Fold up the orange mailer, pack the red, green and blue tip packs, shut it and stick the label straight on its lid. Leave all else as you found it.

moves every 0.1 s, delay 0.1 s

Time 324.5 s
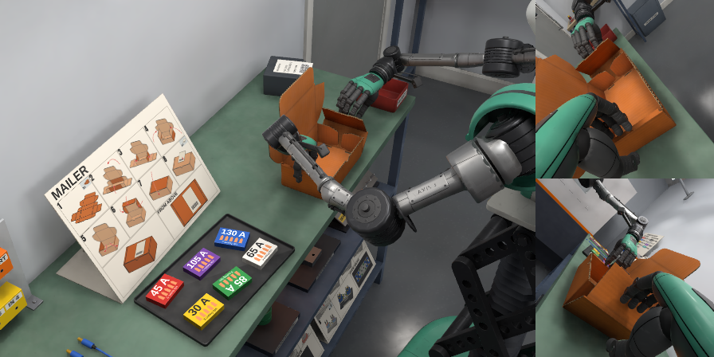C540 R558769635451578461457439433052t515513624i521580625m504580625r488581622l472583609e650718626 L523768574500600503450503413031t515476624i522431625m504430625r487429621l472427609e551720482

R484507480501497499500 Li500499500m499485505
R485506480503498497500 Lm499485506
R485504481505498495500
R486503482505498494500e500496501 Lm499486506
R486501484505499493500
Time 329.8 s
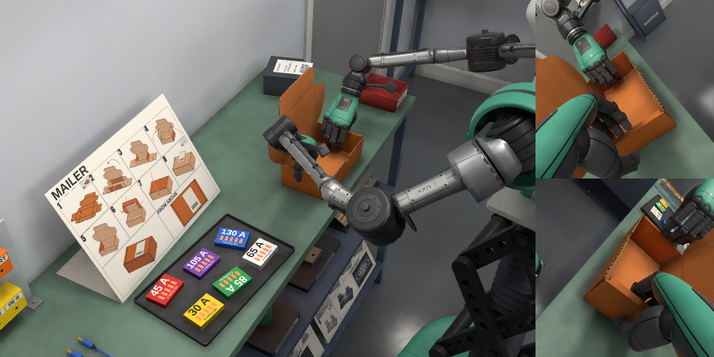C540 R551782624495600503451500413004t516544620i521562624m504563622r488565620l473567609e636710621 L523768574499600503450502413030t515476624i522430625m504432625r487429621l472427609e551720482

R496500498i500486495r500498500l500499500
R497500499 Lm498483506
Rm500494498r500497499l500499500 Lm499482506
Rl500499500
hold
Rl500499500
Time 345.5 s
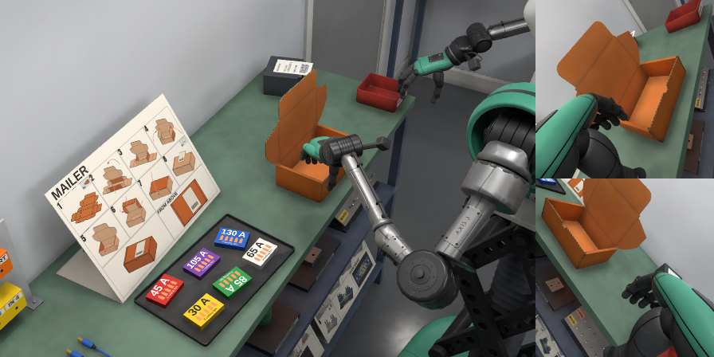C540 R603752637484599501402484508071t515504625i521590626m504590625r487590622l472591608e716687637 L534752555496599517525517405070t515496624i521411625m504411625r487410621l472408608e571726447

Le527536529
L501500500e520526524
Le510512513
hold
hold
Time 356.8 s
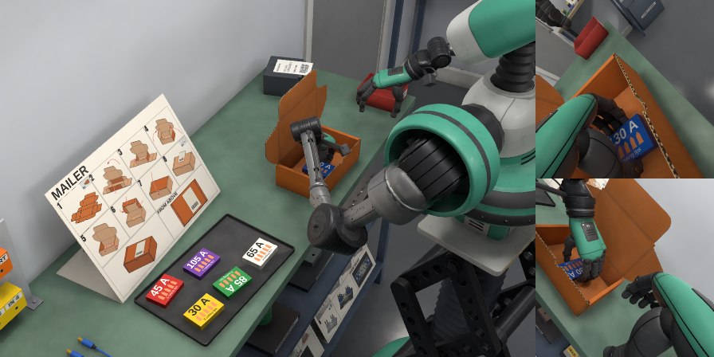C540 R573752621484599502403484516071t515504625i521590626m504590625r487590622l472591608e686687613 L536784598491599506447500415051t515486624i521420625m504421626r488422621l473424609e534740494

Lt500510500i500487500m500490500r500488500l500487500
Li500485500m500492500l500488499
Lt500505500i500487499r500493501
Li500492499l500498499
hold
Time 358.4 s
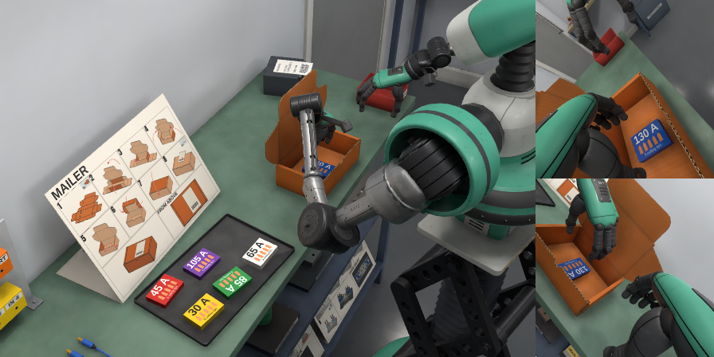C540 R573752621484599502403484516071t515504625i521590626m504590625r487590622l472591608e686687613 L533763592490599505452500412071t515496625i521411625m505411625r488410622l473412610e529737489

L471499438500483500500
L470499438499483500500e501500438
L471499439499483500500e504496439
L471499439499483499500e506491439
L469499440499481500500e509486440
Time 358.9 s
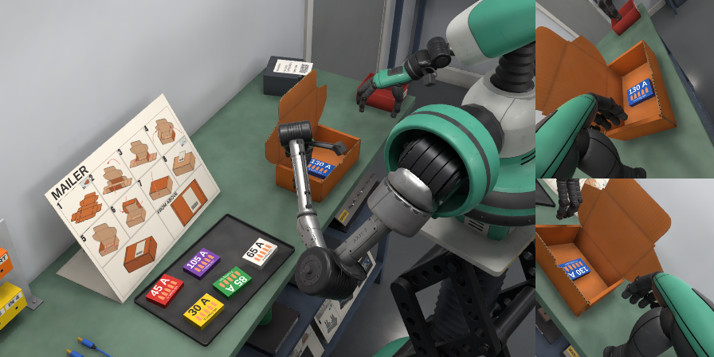C540 R573752621484599502403484516071t515504625i521590626m504590625r487590622l472591608e686687613 L520761566490599503475501403071t515496625i521411625m505411625r488410622l473412610e528738460

L467498440499478500500e513484443
L466496441500474500500e518484448
L466496442500472499500e523487455
L465495443499470499500e527490464
L464497443499470500500e531495472
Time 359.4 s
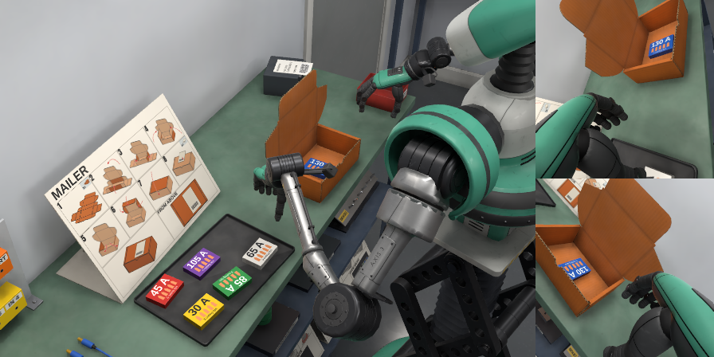C540 R573752621484599502403484516071t515504625i521590626m504590625r487590622l472591608e686688613 L504760536490600500512501401071t515496625i521411625m505411625r488410622l473412610e536732433

L465504444499471500500e534500479
L466513446499472500500
L467524448499472500500
L470531453499475500500
L481524469499484500500
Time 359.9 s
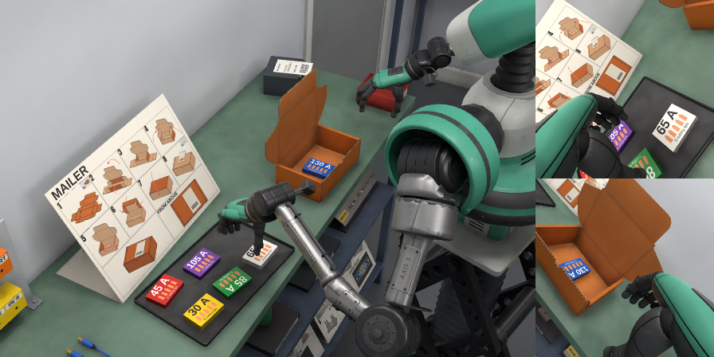C540 R573752621484599502403484516071t515504625i521590626m504590625r487590622l472591608e686688613 L486763507493600495562501421071t515496625i521411625m505411625r488410622l473412610e552732423

L492511486499493500500
hold
hold
hold
hold
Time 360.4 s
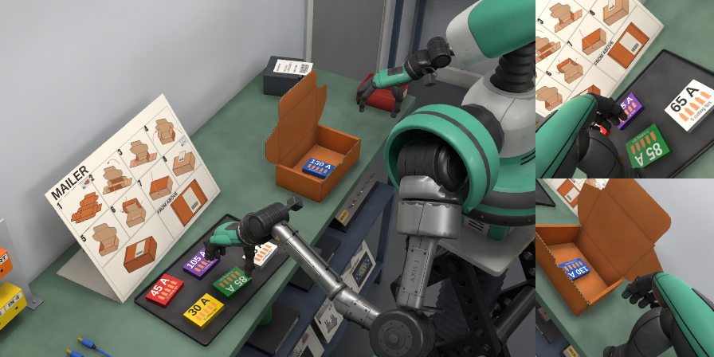C540 R573752621484599502403484516071t515504625i521590626m504590625r487590622l472591608e686688613 L481769499494600494572500431071t515496625i521411625m505411625r488410622l473412610e557733423

L498514500
L497528500
L498531500
L499524500
L500518500
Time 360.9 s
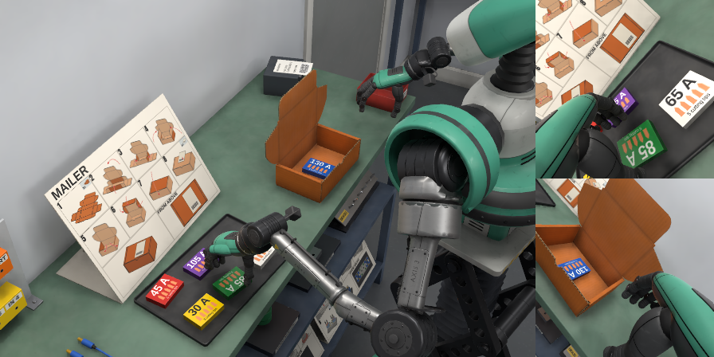C540 R573752621484599502403484516071t515504625i521590626m504590625r487590622l472591608e686688613 L480777499494600493572500431071t515496625i521411625m505411625r488410622l473412610e558734424

L500515500
L500510500
hold
hold
hold
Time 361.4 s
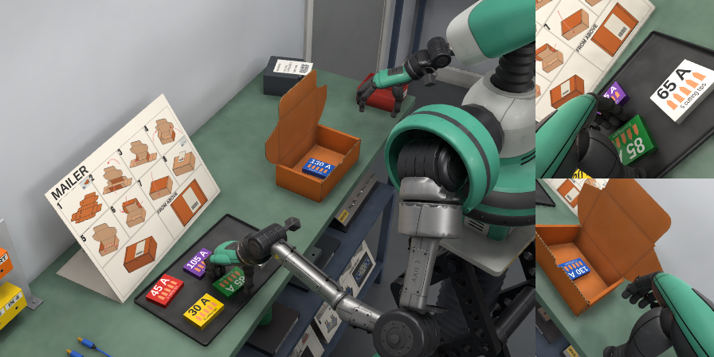C540 R573752621484599502403484516071t515504625i521590626m504590625r487590622l472591608e686688613 L480784499494600494572500431071t515496625i521411625m505411625r488410622l473412610e559735425

Lt500495500i500505500m499506500r500505500l499502500
Lt500490500i500511500m499511500r500510500l499508500
Lt500489500i500512500m500512500r500511500l499508499
Lt500489500i500511500m500511500r500512500
Lt500491500i500505500m500506500r500505500l500499499
Lt500495499m500502499r500506500l500504500
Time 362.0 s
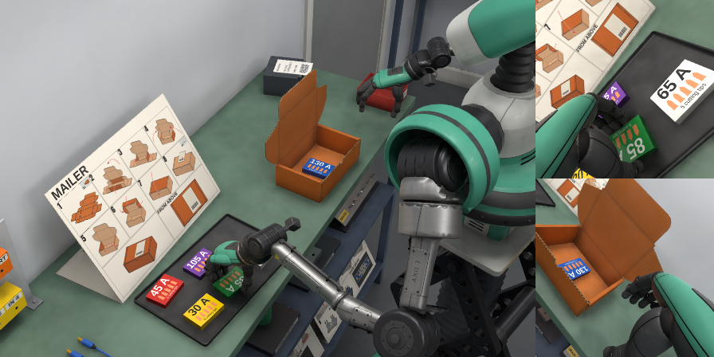C540 R573752621484599502403484516071t515504625i521590626m504590625r487590622l472591608e686688613 L480784499494600494572500431050t515487625i521422626m504422626r488421622l473422609e559735425

Lt501478496i500510498m500505498r500503499
Lt503464490i500518496m501509497r500505499
Lt503460488i500521495m501511497r500506499
Lt502460487i499523494m501513496r500505499l500501500
Lt501462489i499523495m500513497l500503500
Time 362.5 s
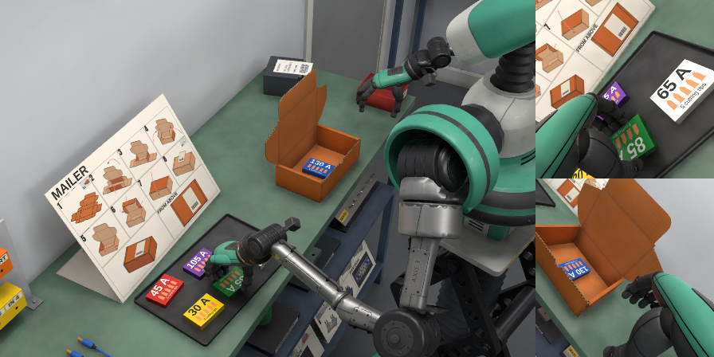C540 R573752621484599502403484516071t515504625i521590626m504590625r487590622l472591608e686688613 L480784499494600494572500431046t516485624i521423625m504423625r488424622l473425609e559735425

Lt501465490i499521495m500512497
L500493500t500469492i500518496m500511498
L500482500t500474494i500516497m500509498r501504499l500501500
L502473504500502500500t499478496i500514498m500508499r501503500
L507468510500506500500t498480496i500512498m500507498
L513466520500511500500t498482497i500511498r500502500
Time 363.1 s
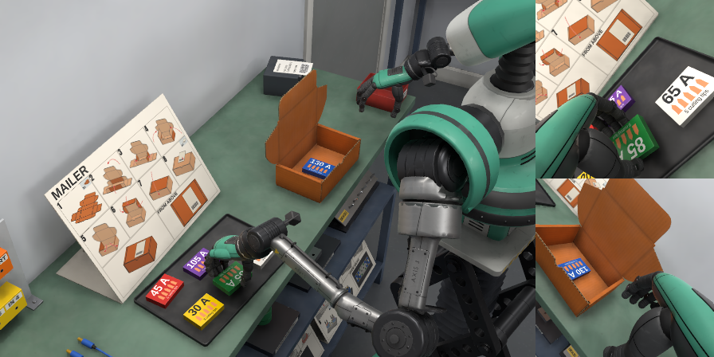C540 R573752621484599502403484516071t515504625i521590626m504590625r487590622l472591608e686688613 L480778499494600494572500430046t516485624i521424625m504424626r488424622l473428609e558734424

L519465531500516500500t499483497i500510498m501506498
L522464538500519500500t499481497i500511498
L524464540500520500500t500476495i500512498m501507498r500503499
L526472541500521500500t500473494i500514497m500508498
L529488544500523500500t501472494i500515497m500509498
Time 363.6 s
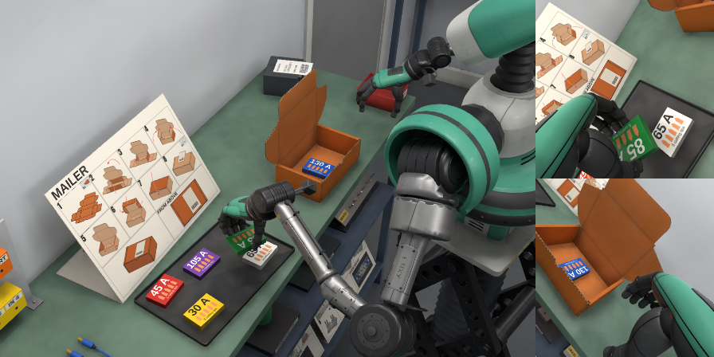C540 R573752621484599502403484516071t515504625i521590626m504590625r487590622l472591608e686688613 L489761514492600496551500414047t515486624i521424625m504424625r488424622l473428609e547731424

L530501547500525500500
L531506548500526500500
L531507549500526500500
L532507549501526500500e482512538
L526505539501521500500
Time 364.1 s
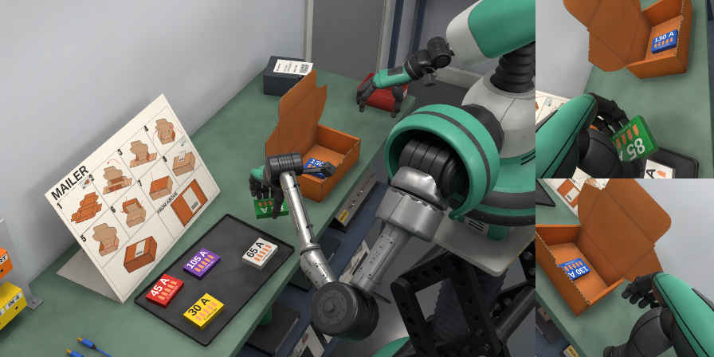C540 R573752621484599502403484516071t515504625i521590626m504590625r487590622l472591608e686688613 L504759537490599498511499401046t515485624i521424625m504424625r488424621l473428609e532731435

L515502521
L504501506t501474494i499514497
L500500500501500499500
hold
hold
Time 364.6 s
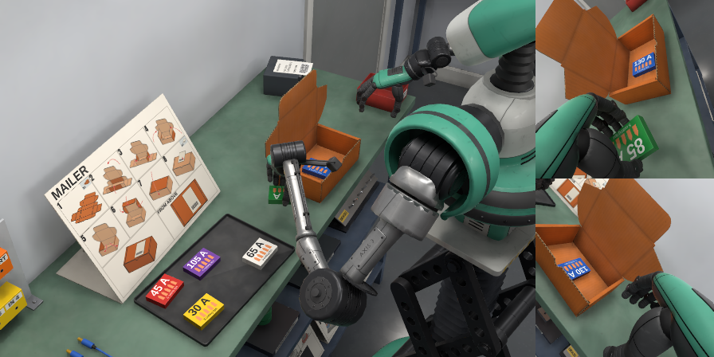C540 R573752621484599502403484516071t515504625i521590626m504590625r487590622l472591608e686688613 L511761547490599501492500400046t515485624i521424625m504424625r488424621l473428609e529734444

L509501520500505500500
L519502539500511500500
L525502551500514500500
L525502551500514501500
L525501551501513501500
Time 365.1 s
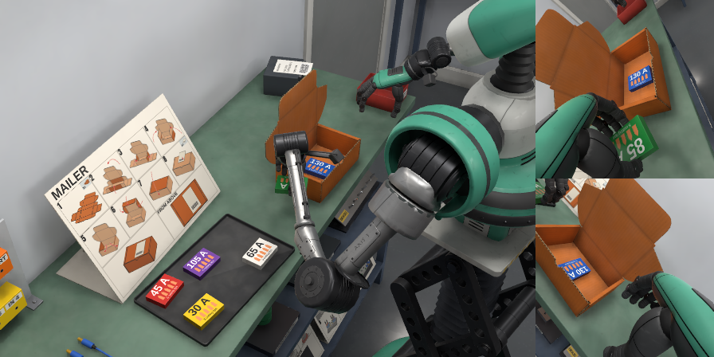C540 R573752621484599502403484516071t515504625i521590626m504590625r487590622l472591608e686688613 L517762559491600502481500402046t515485624i521424625m504424625r487424621l473428609e527737456

L525501550501514500500
L524501550500514500500
L524501550500514500500
L525501551501513500500
L524504548501512500500
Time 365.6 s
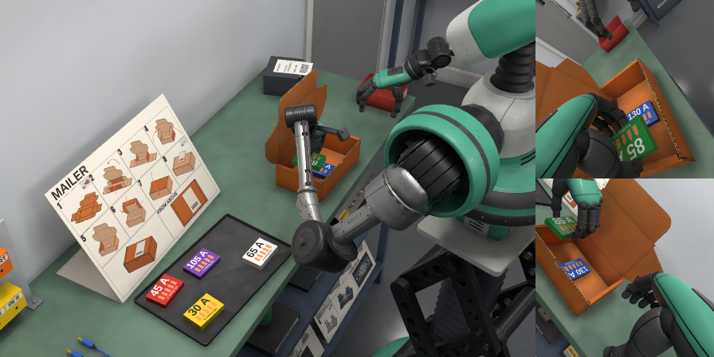C540 R573752621484599502403484516071t515504625i521590626m504590625r487590622l472591608e686688613 L529763585491599503458499409046t515485624i521424625m504424625r487424621l473428609e526738482

L516515532501508500500
L506527514501504500500
L500535501
L499534498
L500527498
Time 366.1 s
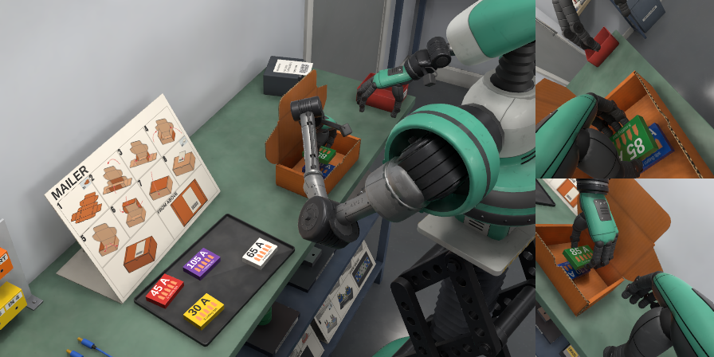C540 R573752621484599502403484516071t515504625i521590626m504590625r487590622l472591608e686688613 L536772598491599505447500415046t515485624i521424625m504424626r487424621l473428609e530737495

L500519500
L500509500
L500503500
hold
hold
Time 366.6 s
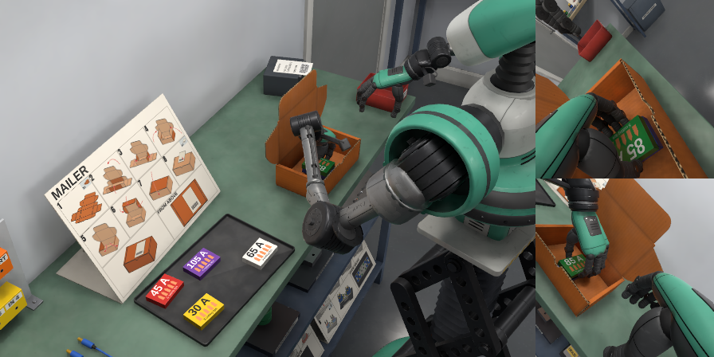C540 R573752621484599502403484516071t515504625i521590626m504590625r487590622l472591608e686688613 L536780598491599506447500415046t515486624i521424625m504424625r487424621l473428609e532738493

Lt500486498i500507499m500504499r500501500
Lt500501500i500501500m500501500r500501500
Li500499500m500499500r500499500l500499500
L500502499t500501500i500498500m500498500r500498500l500498500
Lt500501500i500497500m500497500r500497500l500497500
Lt500502500i500497500m500497500r500497500l500496500
Lt500507500i500492500m500492500r500491500l500487500
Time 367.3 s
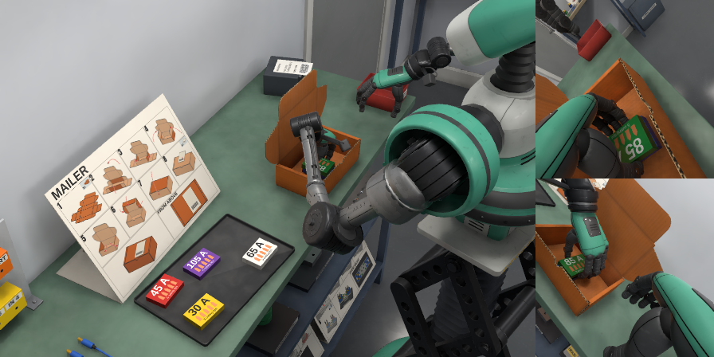C540 R573752621484599502403484516071t515504625i521590626m504590625r487590622l472591608e686688613 L536781598491599506447500415052t515488624i521421625m504421626r487422621l473426609e532739493

Lt500511500i500487500m500487500r500486500l500483499
Lt500514500i500483500m500483500r500482500l500482497
Lt500514500i500485500m500484500r500484500l500486496
Lt500509500i500491500l500491496
Li500496500l500494497
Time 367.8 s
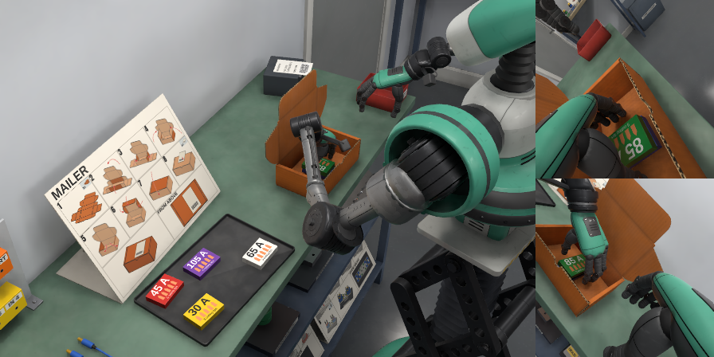C540 R573752621484599502403484516071t515504625i521590626m504590625r487590622l472591608e686688613 L536781598491599506447500415089t515505624i521401625m504401626r487401622l472403606e532739493

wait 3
Ll499498499
L500490500
L500472500
L500457500
L499453499
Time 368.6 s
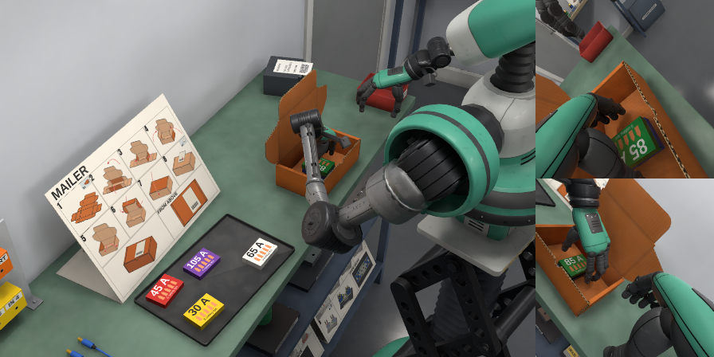C540 R573752621484599502403484516071t515504625i521590626m504590625r487590622l472591608e686688613 L536778598491599506447500415094t515507624i521399625m504399626r487399622l473402605e531738494

L493464486e492496494
L483480465
L475494447499499500500
L471499439
L471499438500499500500
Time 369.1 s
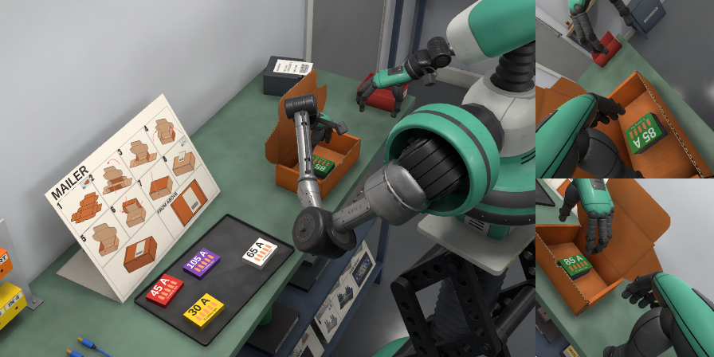C540 R573752621484599502403484516071t515504625i521590626m504590625r487590622l472591608e686687613 L530762587491599506448500415094t515507624i521399625m504399626r487399622l473401605e526737485

L471499439
L471499440
L471500441499499500500
L468499443e501483448
L462498447499499501500e501481455
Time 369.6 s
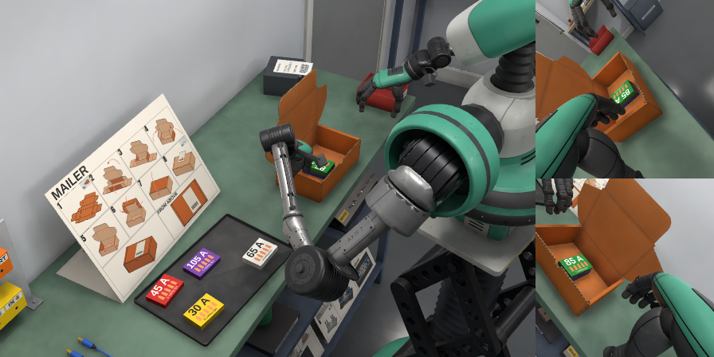C540 R573752621484599502403484516071t515504625i521590626m504590625r487590622l472591608e686687613 L516761557490599507449501414094t515507624i521399625m504399626r487399622l473401605e523733455

L455497451499499501500e500480463
L451498454
L450497456500498500500
L450497457
L450496456
